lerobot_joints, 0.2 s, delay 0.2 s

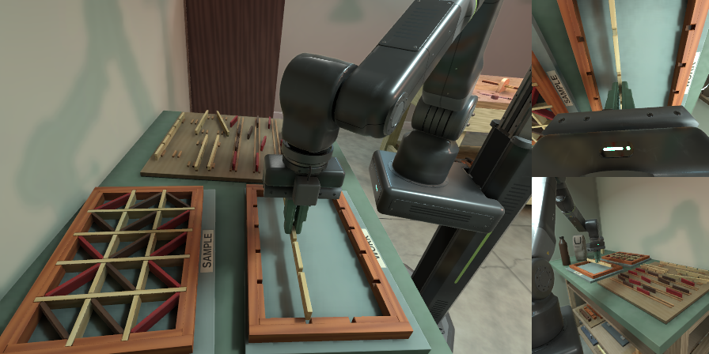R joints -60 43 77 -1 61 -45, 390 435 58, 0 -3 -100, -96 -26 0, 5. Torso joints 438. Camera 388 796 368, 13 -84 -53, -98 -20 8
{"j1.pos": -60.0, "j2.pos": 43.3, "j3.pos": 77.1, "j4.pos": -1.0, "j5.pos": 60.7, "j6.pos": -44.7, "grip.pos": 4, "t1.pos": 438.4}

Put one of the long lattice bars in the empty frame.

{"j1.pos": -60.3, "j2.pos": 44.0, "j3.pos": 77.1, "j4.pos": -1.1, "j5.pos": 59.9, "j6.pos": -44.5, "grip.pos": 0, "t1.pos": 438.3}
